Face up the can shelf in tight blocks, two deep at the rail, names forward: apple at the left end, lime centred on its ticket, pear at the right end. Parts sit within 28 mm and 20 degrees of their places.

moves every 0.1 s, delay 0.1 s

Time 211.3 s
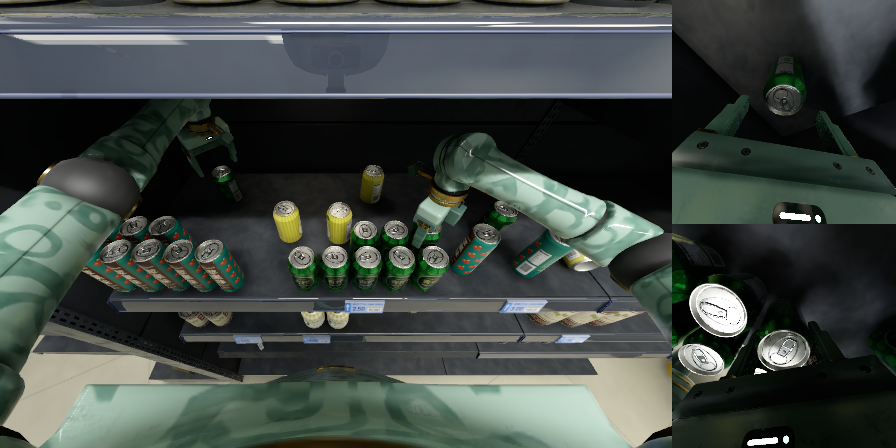C550 R553609333501600499569500573065e609565290 L412597387485598514431500428092e418550307 E500550

R498508498
R498504498
R499501499
R500501499500500500514
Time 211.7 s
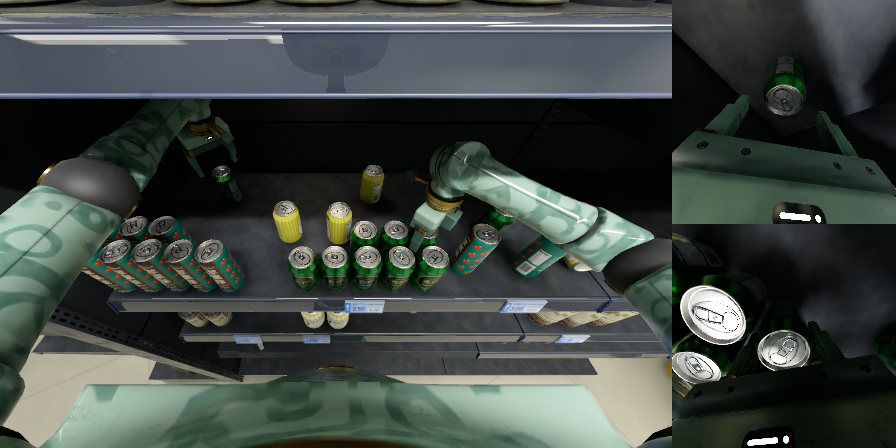C550 R552612333501600499569500573065e608567289 L412597387485598514431500428092e417550307 E500550

hold
hold
hold
R500497499
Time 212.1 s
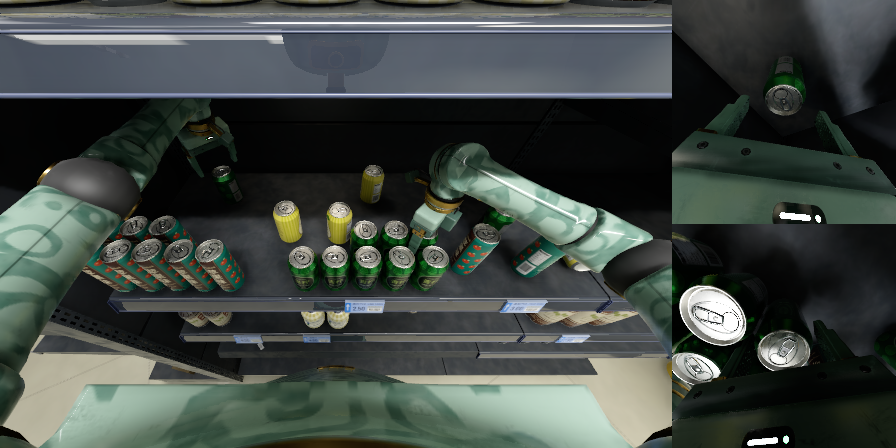C550 R552613333501600499569500573079e608567289 L412597387485598514431500428092e418550307 E500550

R500485499
R500472499
R500461499
R500455500
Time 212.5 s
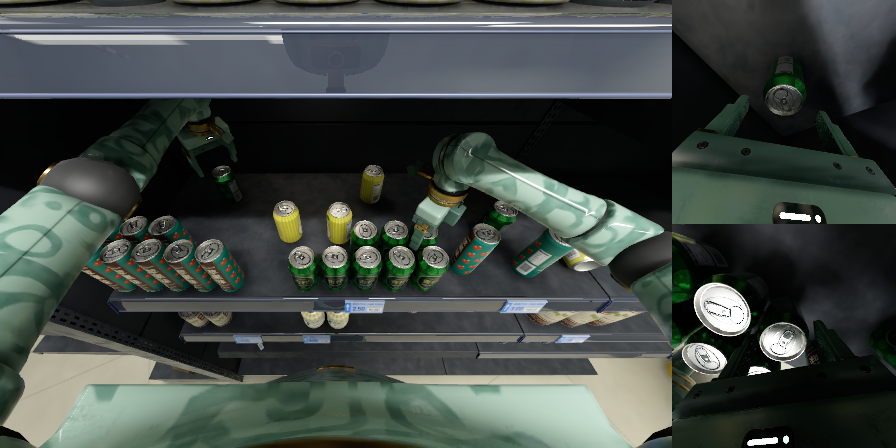C550 R552604333501600499569500573079e610560292 L412597387485598514431500428092e418550307 E500550

R500461500
R500472499
R500485499
hold
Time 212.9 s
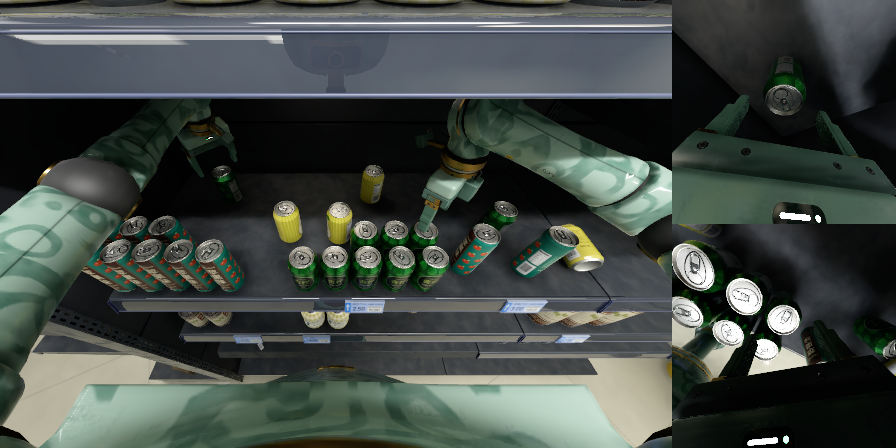C550 R552589333501600499569500572079e611551294 L412597387485598514431500428092e418550307 E500550

hold
hold
hold
R487506503
R474513507
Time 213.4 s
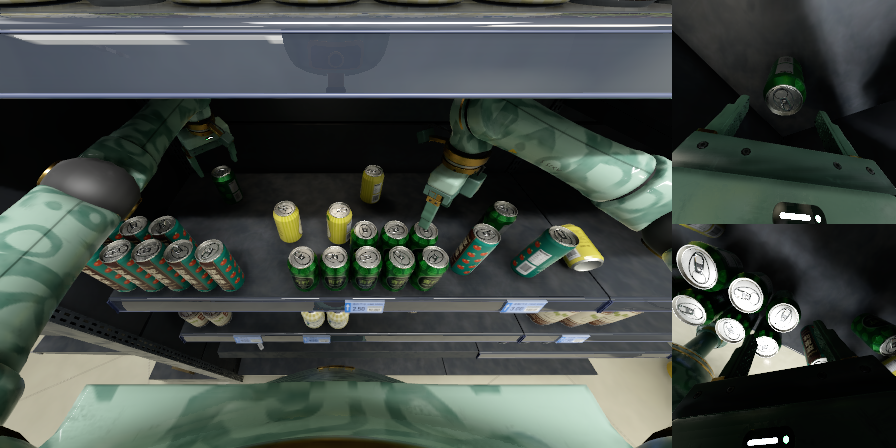C550 R552589333501600499569500572079e609551296 L412597387485598514431500428092e417550307 E500550

R467518510501503499500e472516516
R463519512501506500504
R459512513500511500500
R457504513500516500509
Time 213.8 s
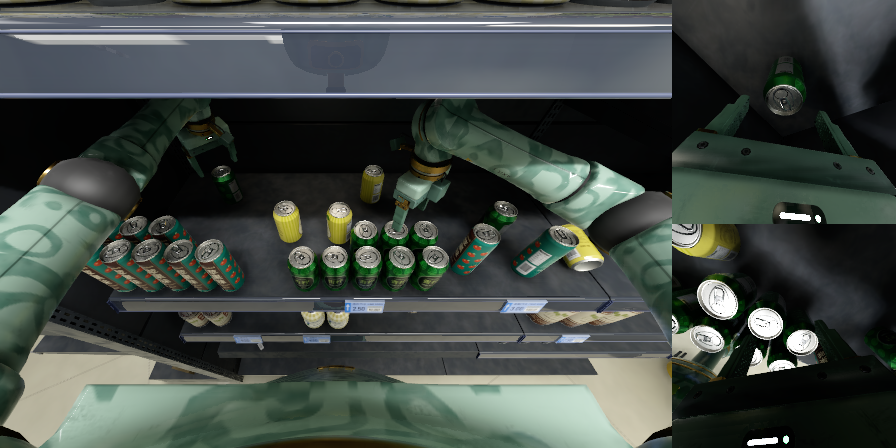C550 R537597338501600499573500568083e595556303 L412597387485598514431500428092e418550307 E500550

R453500514501520500500
R451499514501521500500
R451499514501518501500
R455501514501512501500 L500500499
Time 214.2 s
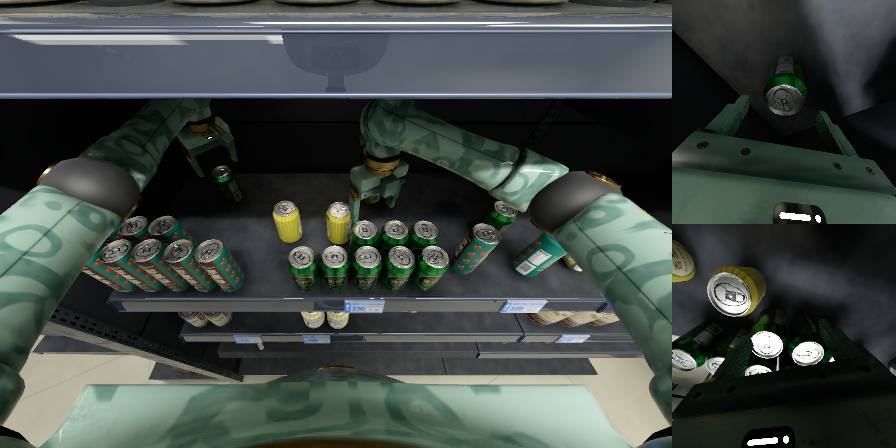C550 R516598344502600499590499544092e575553310 L412597387485598515431500428092e418550307 E500550

R464502511501506500500
R474503507
R487501504
hold
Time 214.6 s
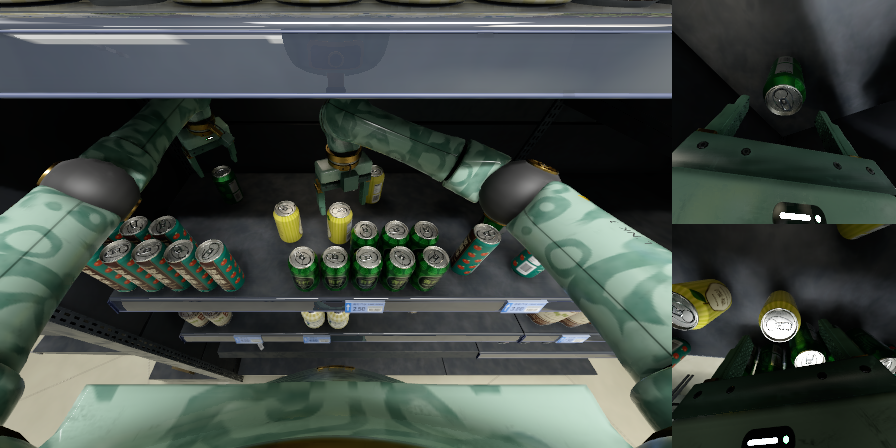C550 R501599348502600499593498537092e562552312 L412597387485598514431500428092e418550307 E500550

hold
R501500499
R500503499500501501500
R500516500500505501500
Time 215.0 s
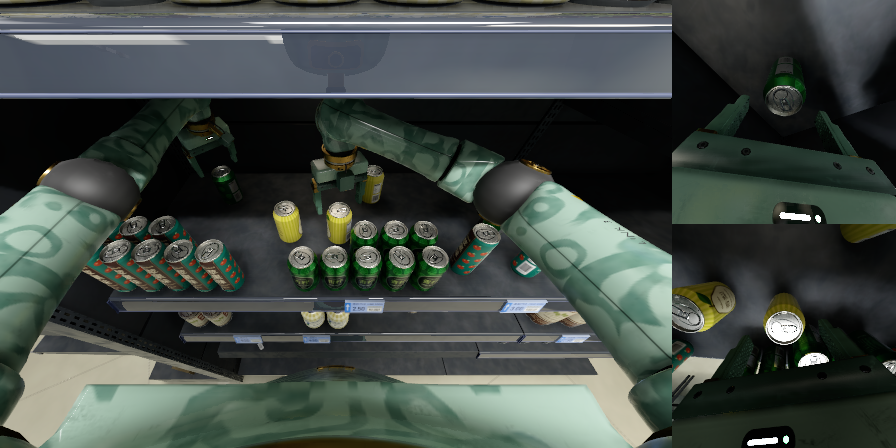C550 R501599348502600500593499536092e562553312 L412597387485598514431500428092e417550307 E500550

R500529500500509500500e497520495
R500530499
R500523499
R500515499
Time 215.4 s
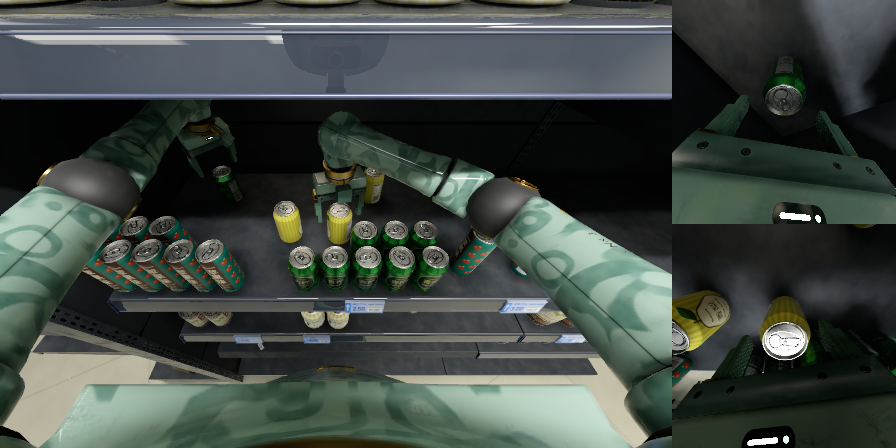C550 R501610348501600499596499529092e561561309 L412598387485598515431500428092e417550307 E500550

R500509499501501500460
R500503500501501500460
R501500500500500500460
R501499499500499500460
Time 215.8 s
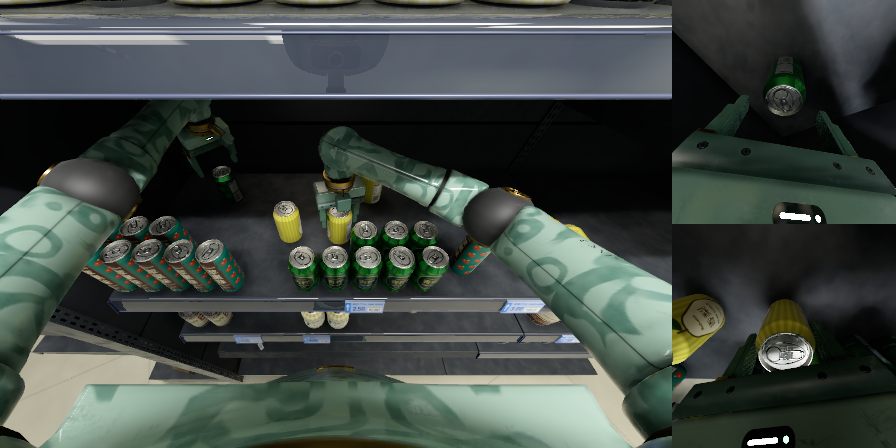C550 R501614348501600500596499528065e561562309 L412598387485598514431500428092e417550307 E500550

R501498499500500500490
R505490501500500500490
R511482502500499500490
R523484504500498500500
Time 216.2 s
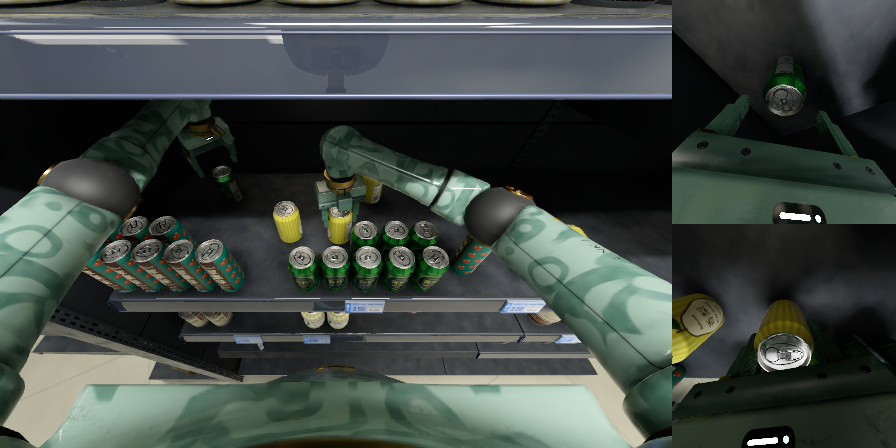C550 R504610349501600500596499529066e564560309 L412598387485598514431500428092e418550307 E500550

R534491506500498500500
R542496507500497500500
R547498505500495500500
R552498503500494500500
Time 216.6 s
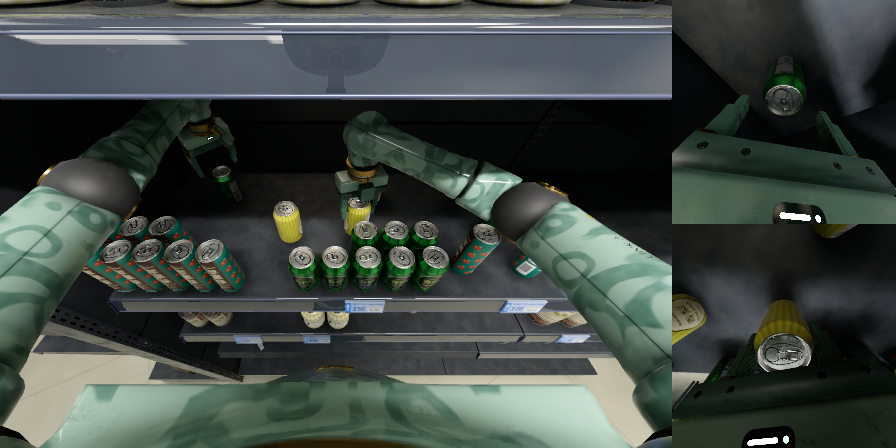C550 R518608352501600500595499533066e578560308 L412598387485598514431500428092e417550307 E500550

R557498502500494500500
R559498500500493500500
R559499498499493499500
R558499497499493499500
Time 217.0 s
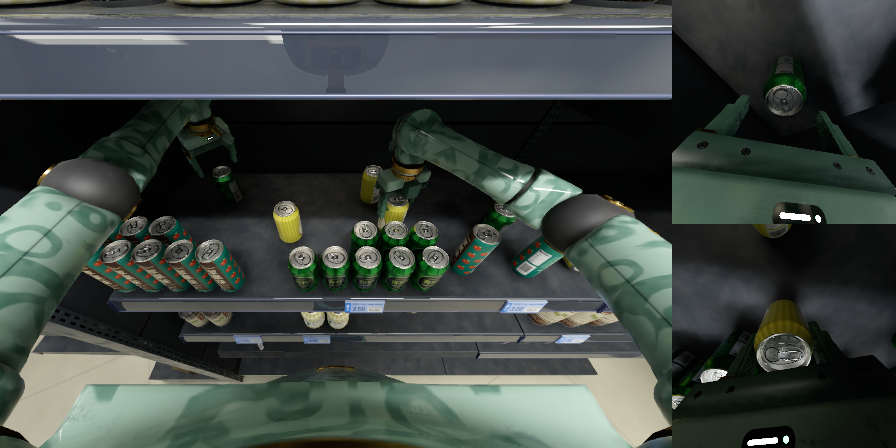C550 R547608353501600499590499543066e596561301 L412598387485598514431500428092e417550307 E500550

R557499495500494500500
R554499494500495500500
R549499494500496500500
R536501496500497500500
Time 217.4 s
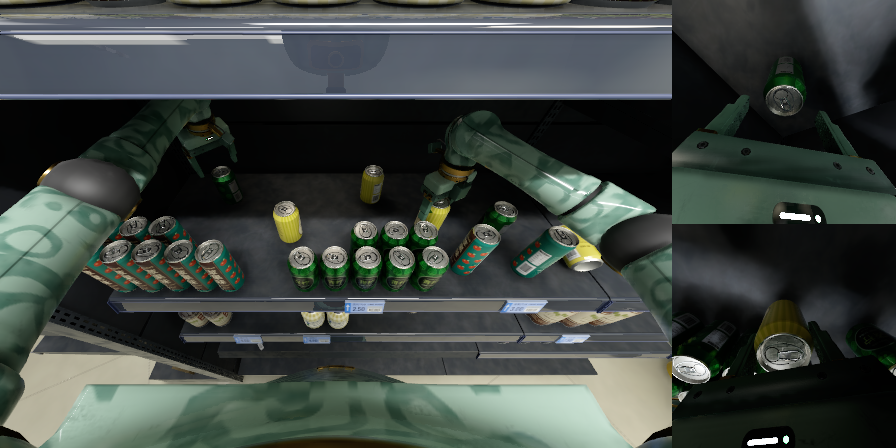C550 R571608351500600499586500551066e610560291 L412598387485598514431500428092e417550307 E500550

R520504497
R508503499500500499500
hold
R499499499
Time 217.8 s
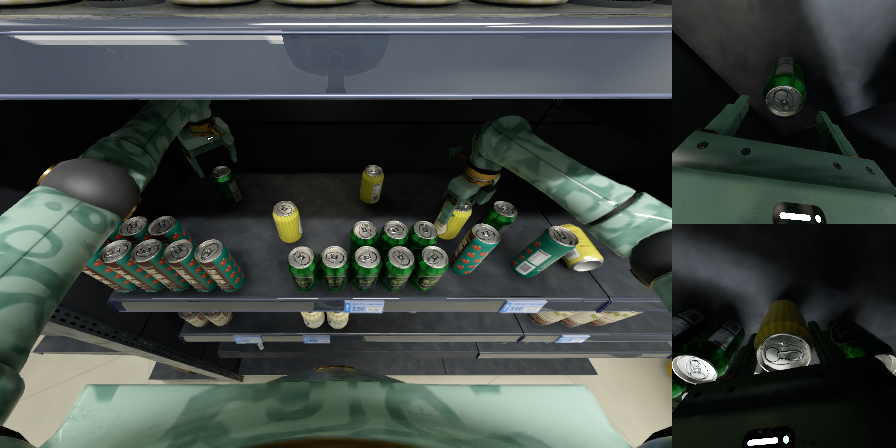C550 R577610351501600499585500552066e612561289 L412598387485598514431500428092e417550307 E500550

hold
hold
hold
R499503499
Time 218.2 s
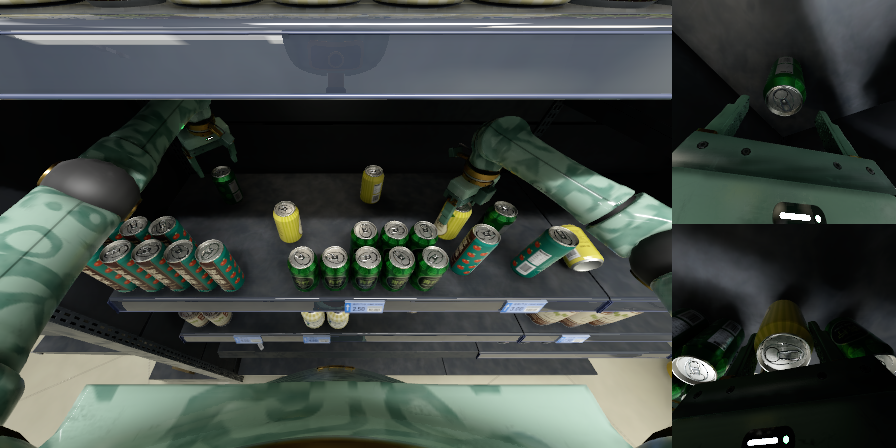C550 R576610351501600499586500552066e612561289 L412597387485598514431500428092e417550307 E500550

R499508499
R500508499
R500504499
R500501499
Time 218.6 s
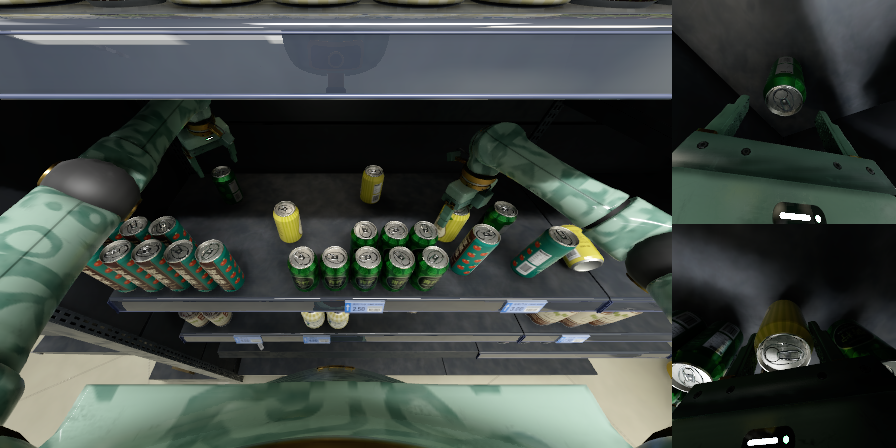C550 R576614351501600499586500552066e612563288 L412598387485598514431500428092e417550307 E500550

R500501500500500500513
hold
hold
hold
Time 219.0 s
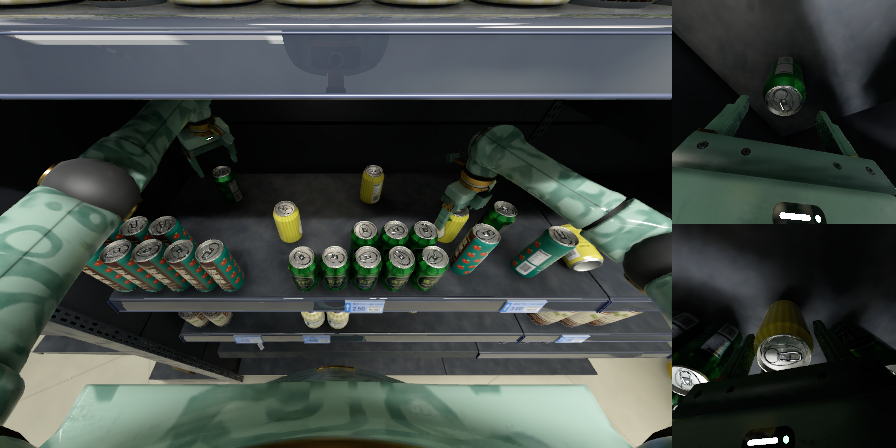C550 R576614351501600499586500552079e612563289 L412598387485598515431500428092e417550307 E500550

R500497499
R500484499
R501471499500501500500
R505467499500505500500
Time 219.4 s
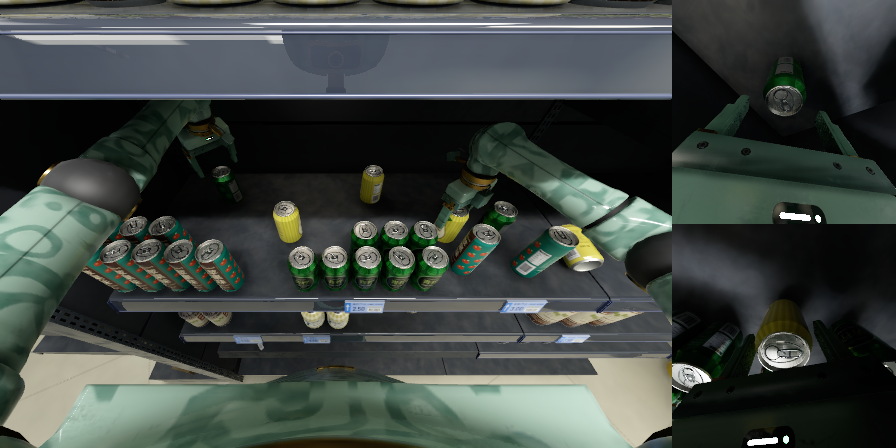C550 R576608351501600499586500551079e613560289 L412598387485598514431500428092e417550307 E500550

R509471499500510500500
R512482499500518500500
R515492499500526500500
R517497499500531500500
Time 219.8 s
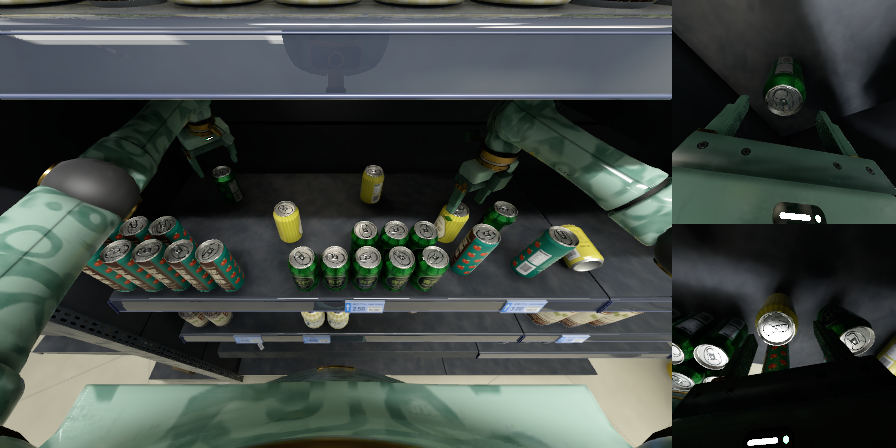C550 R581599351501600499595499532079e616554288 L412598387485598514431500428092e417550307 E500550

R517499499500534500503
R516500499500536500500
R514500499500536500505
R514499499500536500500
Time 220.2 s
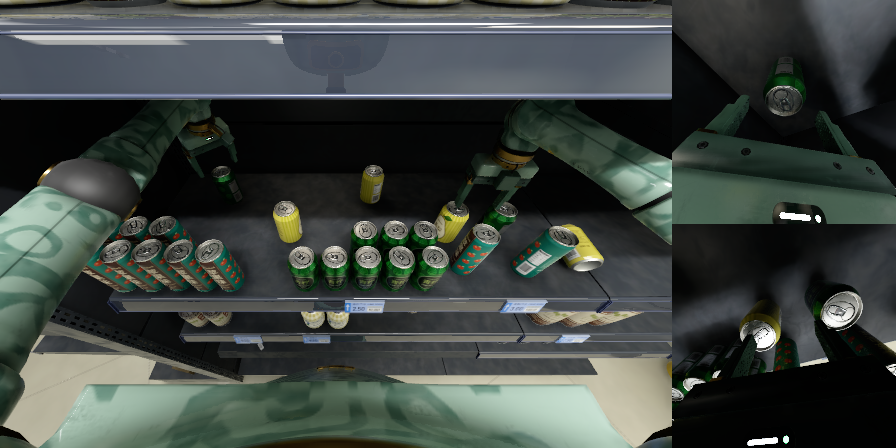C550 R589599351501600499596499473086e619551286 L412598387485598514431500428092e417550307 E500550

R514499499500536500504
R514499499500536500500
R515500499500536500500
R515500499500535500500
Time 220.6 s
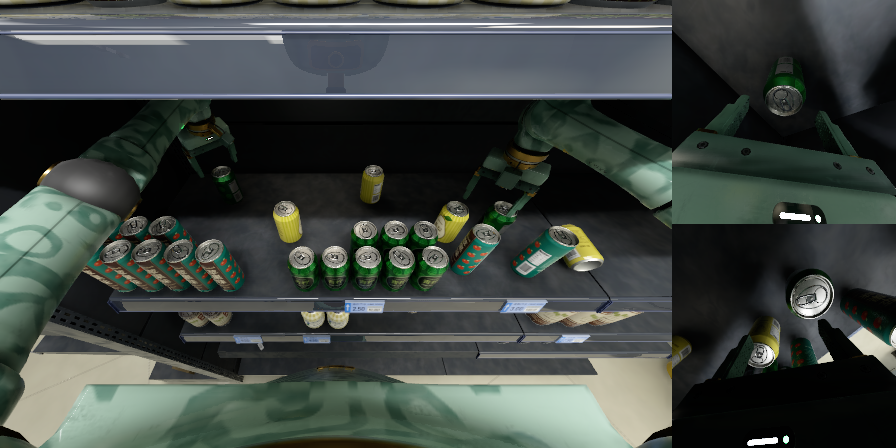C550 R595599351501600499567499426091e621548284 L412598387485598514431500428092e417550307 E500550

R515499499500535500500
R517499499500535500500
R518499499500533500500
R516500499500527500500
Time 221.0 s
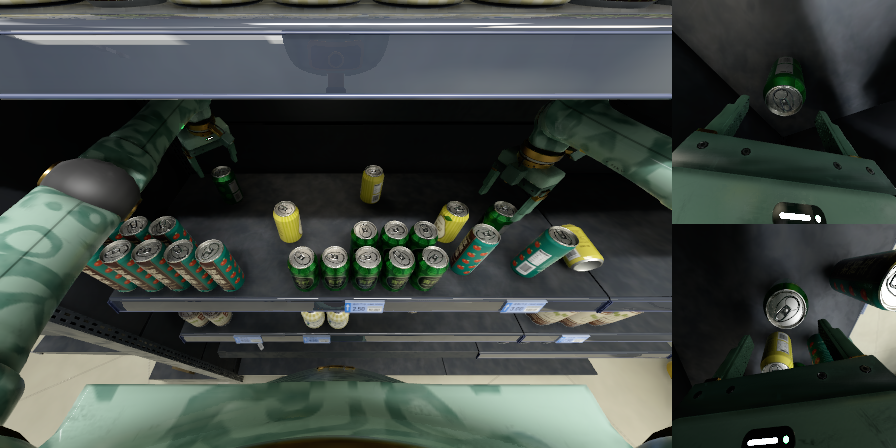C550 R602599351501600499526499403091e623546282 L412598387485598514431500428092e417550307 E500550

R513500499500519500500
R508499499500509500500
hold
R500499500500500499500
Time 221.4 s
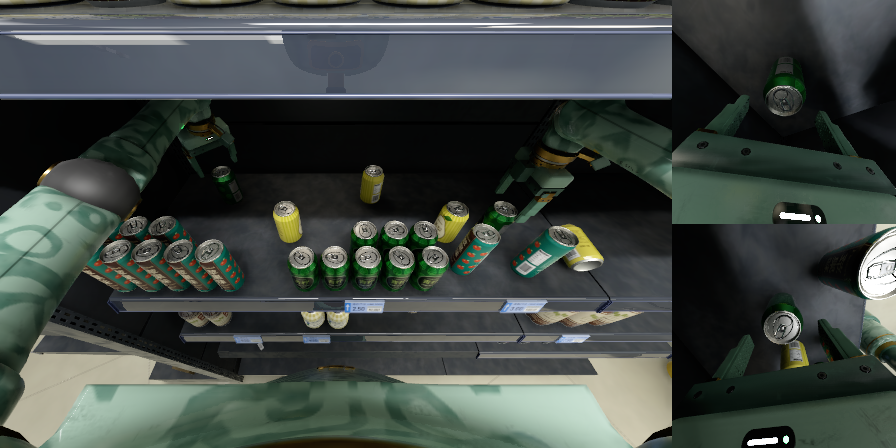C550 R607599351500600499502499400090e624546281 L412598387485598514431500428092e417550307 E500550

hold
hold
R499516499
R499531499
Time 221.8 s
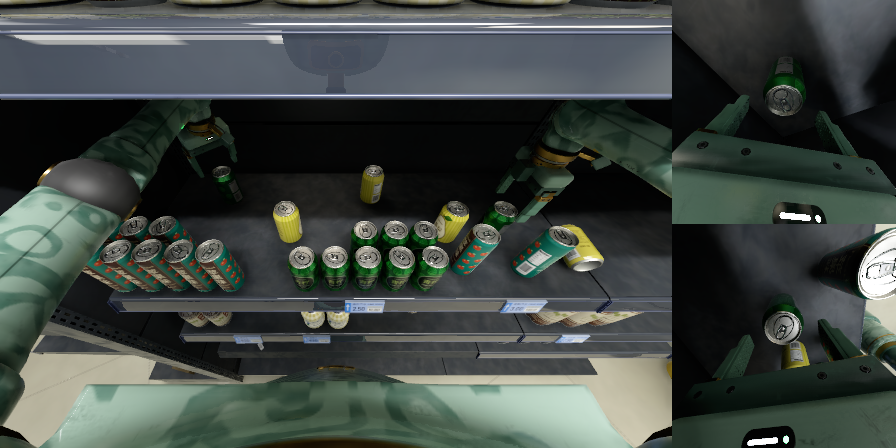C550 R607600351501600499502499400090e624547281 L412598387485598514431500428092e417550307 E500550

R500531499
R501524500
R500516500
R499508499500500500460
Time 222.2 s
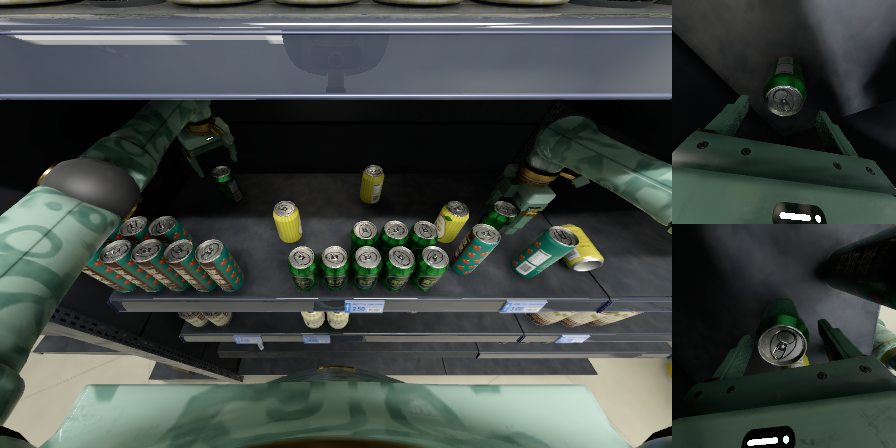C550 R606612351501600499502498400090e623552281 L412598387485598514431500428092e417550307 E500550

R500503499500500500460
R500500499500500500460
R500500499500500500460
R499497500500500500490
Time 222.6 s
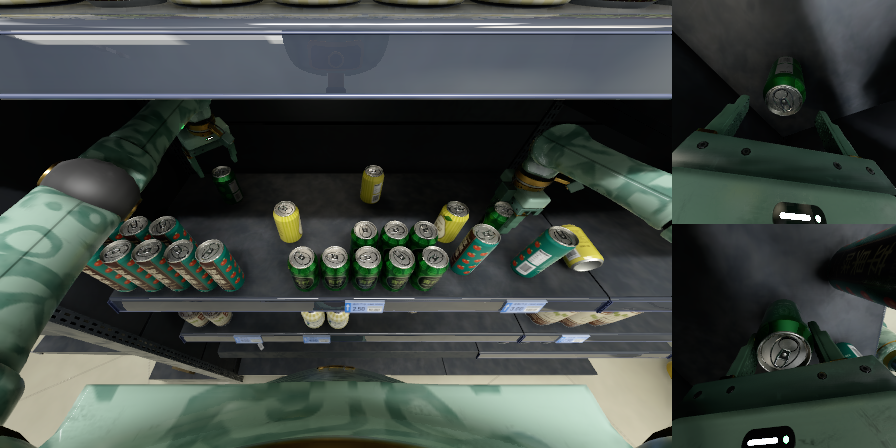C550 R606614350501600498502498400065e623552281 L412598387485598514431500428092e417550307 E500550

R498486501501499500490
R495473504501498500490
R488471510500496500500
R479474517500492500500
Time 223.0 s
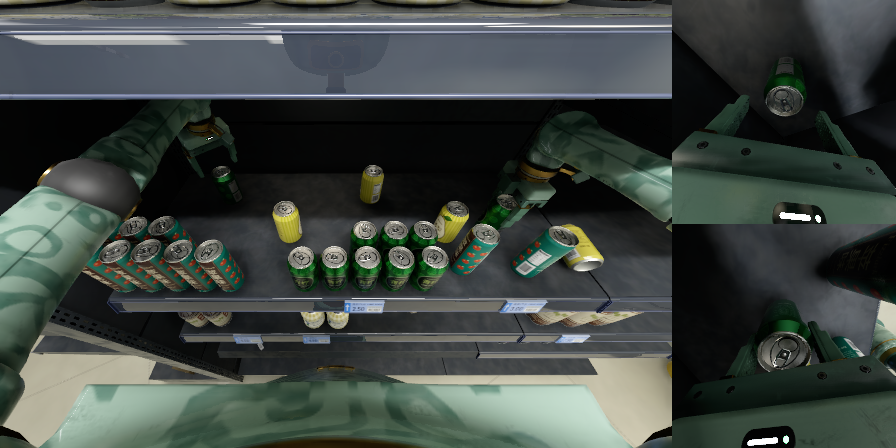C550 R604606353501600499506499400065e621549284 L412597387485598515431500428092e417550307 E500550

R470483525500486500500
R464492530500482500500
R463497528500481500500
R465498522501481500500
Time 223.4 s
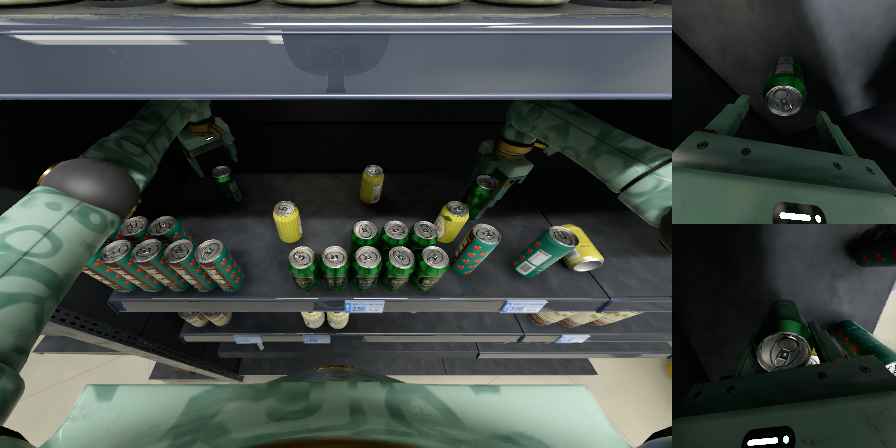C550 R589601364501600498530498405065e609549296 L412598387485598514431500428092e417550307 E500550

R467499514501480500500
R466499508501479500500
R465498503501479500500
R464499498500479500500
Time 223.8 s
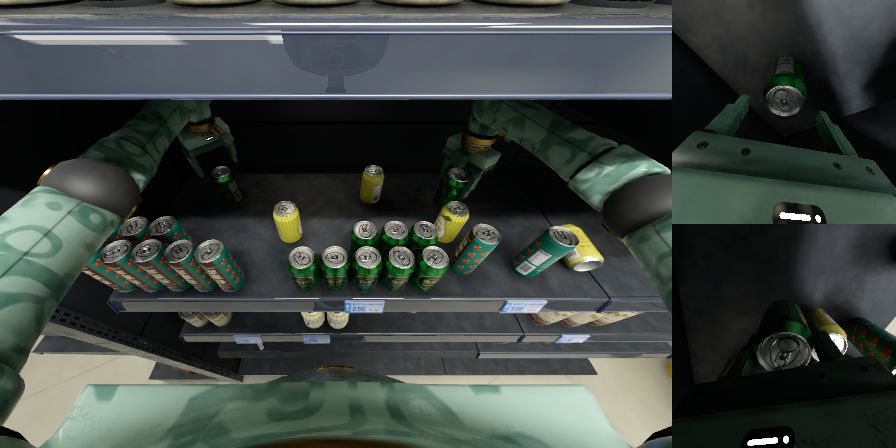C550 R574601369502600499558498419065e599550302 L412598387485598514431500428092e417550307 E500550

R462499494500477501500
R459499491500473501500
R457498488500471500500
R454498487500469500500
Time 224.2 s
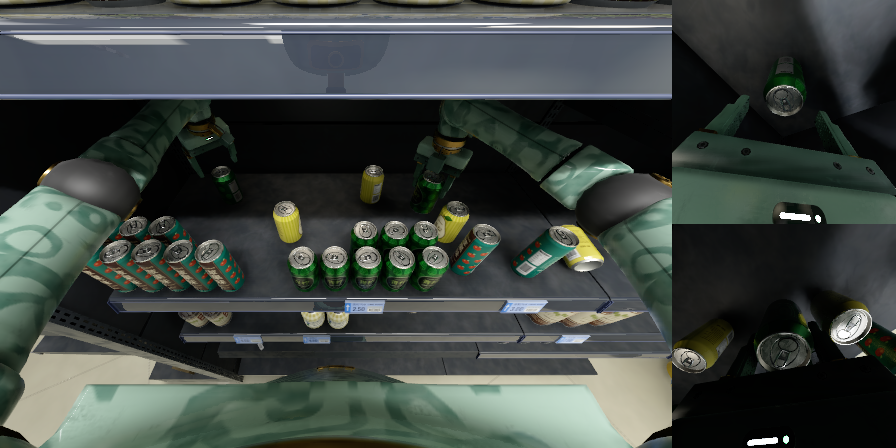C550 R554601365501600499589498454065e594552304 L412598387485598514431500428092e417550307 E500550

R454498487500468500500
R454498486500469500500
R454498486500469500500
R453499485500469501500
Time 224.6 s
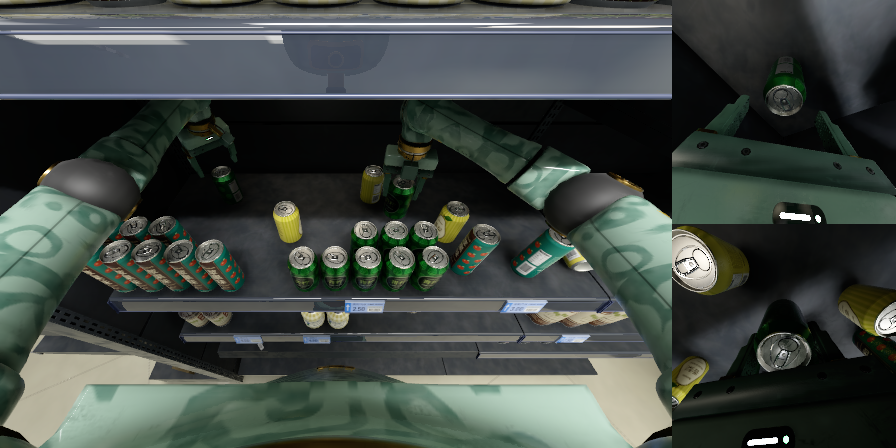C550 R536601360502600500600498495065e585554308 L412598387485598514431500428092e417550307 E500550

R453499484500469501500
R453498484500470500500
R455498484500474500500
R460498484500478500500
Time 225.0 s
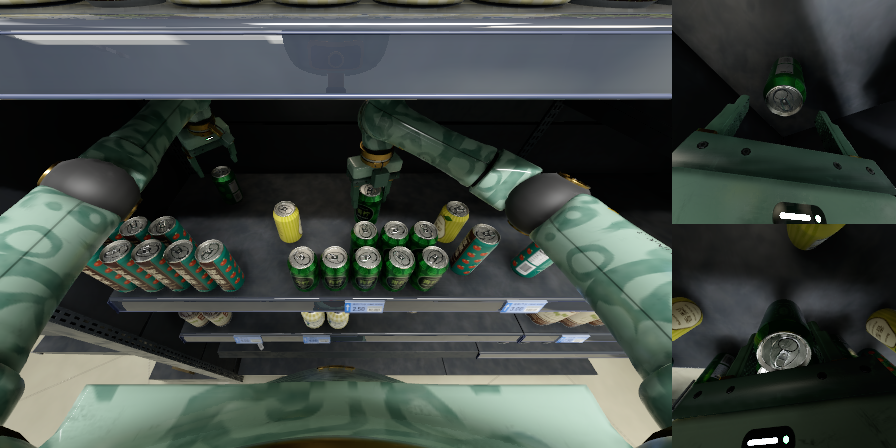C550 R515601353502600500592499539065e572556310 L412598387485598514431500428092e417550307 E500550

R464498482500480501500
R469498478500482501500
R475499473500485500500
R481500469500487500500
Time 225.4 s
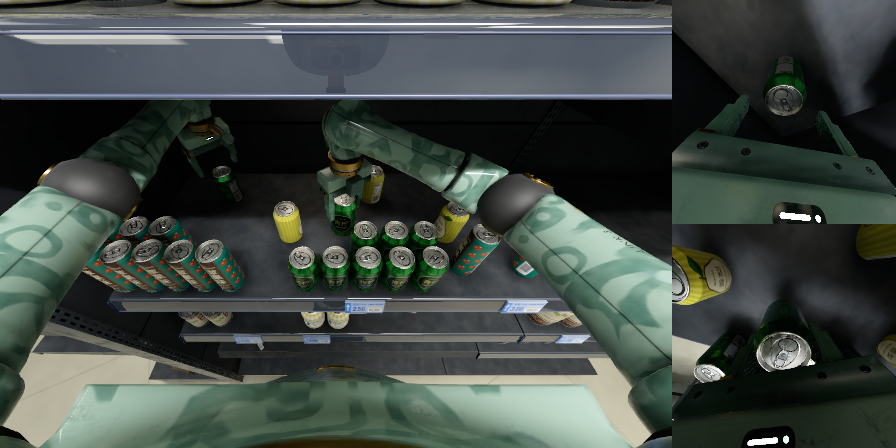C550 R500601341501600500576499565065e564558310 L412598387485598514431500428092e417550307 E500550

R488505471500490500500
R495511476500493500500
R499517485500496500500
R500520494
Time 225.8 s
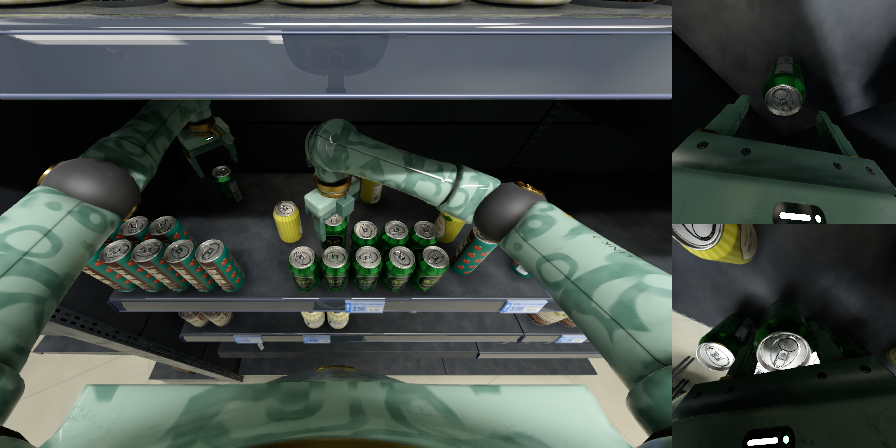C550 R498606333501600500569499572065e565562309 L412598387485598514431500428092e418550307 E500550

R500513498
hold
hold
hold
R501503499 L501516499
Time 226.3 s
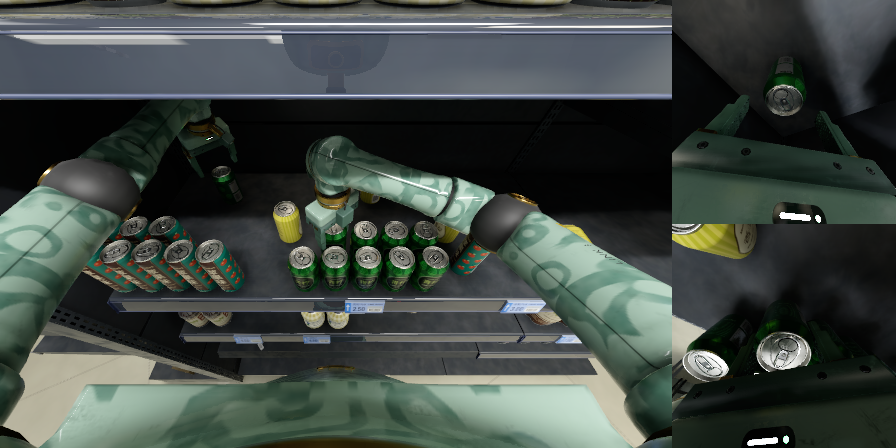C550 R498610333501600500569499572065e565565308 L412598387485598514431500428092e418550307 E500550

R502508499 L501531500
R502509498 L500532500
R501505498 L500525500
L500515499
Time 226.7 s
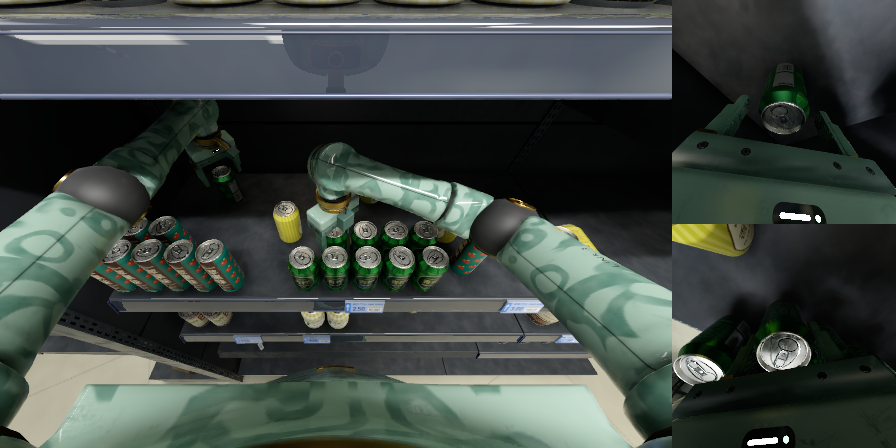C550 R498613332501600500569499572065e565567307 L412609387485598514431500428092e420554307 E500550

R500500498500500500514 L500508499500500500460
R500500499 L500503499500500500460
L501500499501500500460
L500499500501500500490
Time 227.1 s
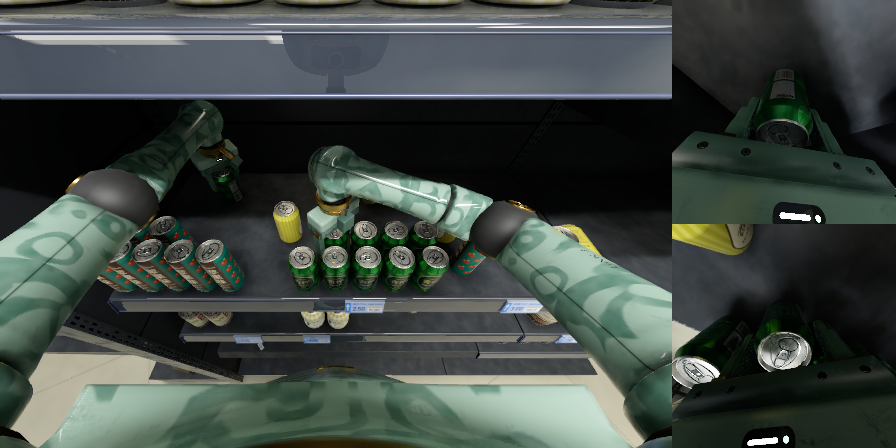C550 R498614332501600500569499572079e565567307 L412613387485598514430500428065e421555307 E500550

R500497499 L500497499500500500490
R500483499 L502486498500499500490
R501467499 L504473495500498500500
R505457499 L510470487500496500500
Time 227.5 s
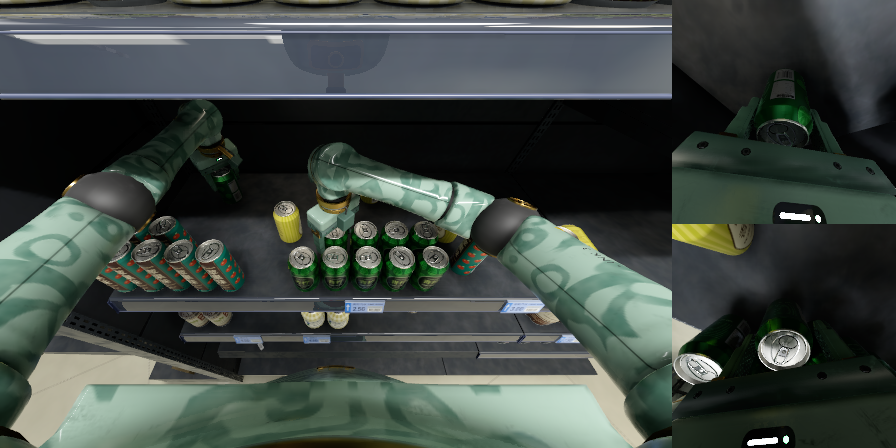C550 R499606332501600500569499572079e566562309 L413607386485598514432500427065e418555305 E500550

R510456498500501501500e510471508 L515474477500492500500e477510489
R520465497500504501500 L522483467500486500500e477514487
R531478496501508501500 L528492460500481500500e481515487
R545489495502513502500 L532497457499476500500e486512489
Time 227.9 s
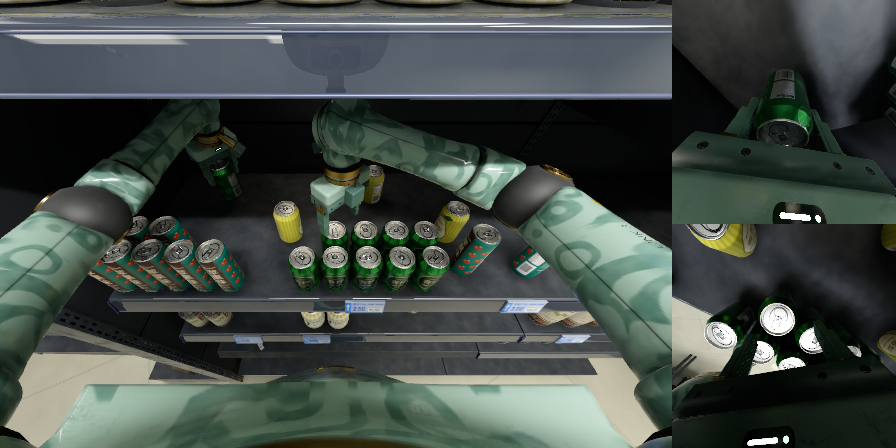C550 R505592332500600501572499569079e576552311 L421601376483598512444501417065e409561300 E500550

R556496495503517503500 L533498456499473499500e488504493
R561499495504520503500 L533498457499471500500
R560500495505523502500 L532497458499469500500
R559501495506525502500 L531498458499469499500
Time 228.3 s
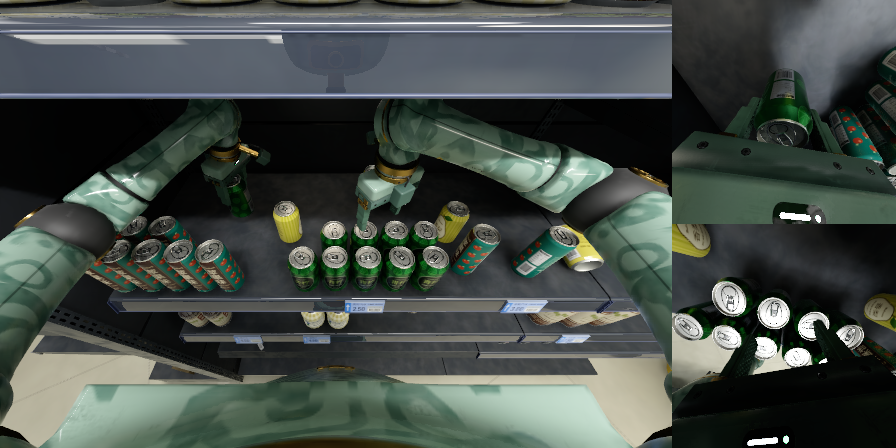C550 R529590330496600507588500547079e600551301 L435600358479598505482501402065e403560298 E500550

R558500495506526502503 L529499458499469499500
R558500495506527501500 L529499461499471500500
R559500495507527500500 L528498466499474500500
R559500496507527499500 L528498471499477500500
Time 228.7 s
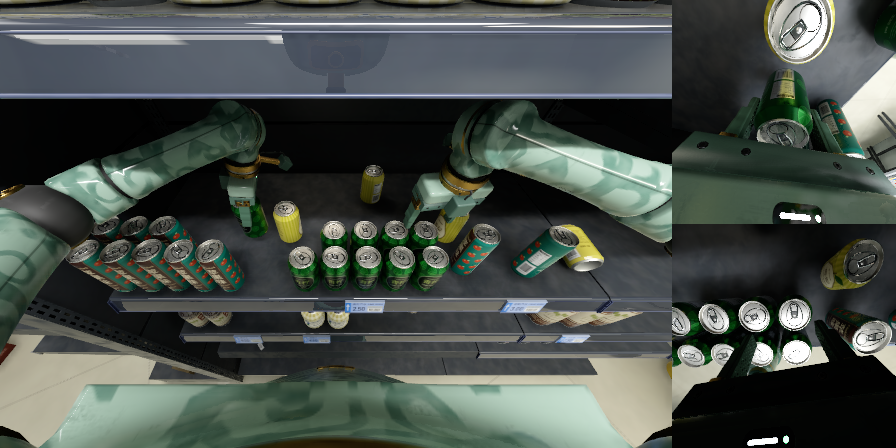C550 R558590329500598520600500503082e621549284 L449600339480598494531501405065e402552300 E500550

R559500496507527499500 L529498475499479500500e510492507
R559499495507526498500 L533499481500480500500
R560499494506525497503 L536499487500481500500
R561499494505524497500 L538498495500483500500
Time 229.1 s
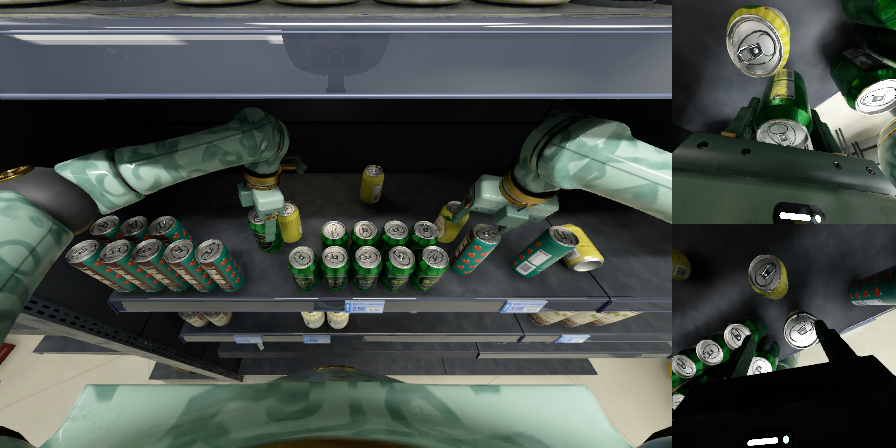C550 R584590327512595528593499463085e633544265 L464600331483598488558501419065e409549304 E500550

R562499494505523497500 L538499501500486499500
R562499494504521497500 L532505504500490499500
R558499494503517497500 L524511504500493500500
R546499495503512497500 L513517502500496500500
